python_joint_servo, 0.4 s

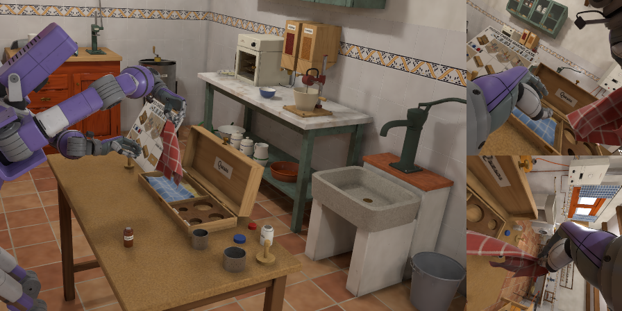R joints 146 2 -117 57 69 -112 41, 601 -162 361, -33 -75 -57, 92 -40 0, 0, tips 15 36 123, 21 47 125, 3 44 124, -13 47 121. L joints 76 30 -77 132 -25 -93 142, 509 -4 201, 73 -59 -35, -67 -71 -21, 31, tips 15 -24 125, 21 -70 125, 4 -70 125, -13 -70 122. Torso joints 412. Base. Camera -56 -1684 877, 48 80 -35, 87 -49 8
right.servo_j([2.540, 0.032, -2.045, 0.998, 1.206, -1.962, 0.709])
right.gripper.move(0.000)
right.move_thumb(0.015, 0.036, 0.123)
right.move_index(0.021, 0.047, 0.125)
right.move_middle(0.003, 0.044, 0.124)
right.move_ring(-0.013, 0.047, 0.121)
left.servo_j([1.333, 0.524, -1.351, 2.305, -0.443, -1.628, 2.486])
left.gripper.move(0.031)
left.move_thumb(0.015, -0.024, 0.125)
left.move_index(0.021, -0.070, 0.125)
left.move_middle(0.004, -0.070, 0.125)
left.move_ring(-0.013, -0.070, 0.122)
torso.move(0.412)
base.move(0.000, 0.000, 0.000)

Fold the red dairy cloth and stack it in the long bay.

right.move_thumb(0.019, 0.065, 0.110)
right.move_index(0.019, 0.029, 0.115)
right.move_middle(0.005, 0.037, 0.120)
left.servo_j([1.310, 0.495, -1.342, 2.277, -0.483, -1.558, 2.550])
left.gripper.move(0.024)
left.move_thumb(0.015, -0.026, 0.124)
left.move_index(0.021, -0.067, 0.125)
left.move_middle(0.004, -0.067, 0.125)
left.move_ring(-0.013, -0.068, 0.122)
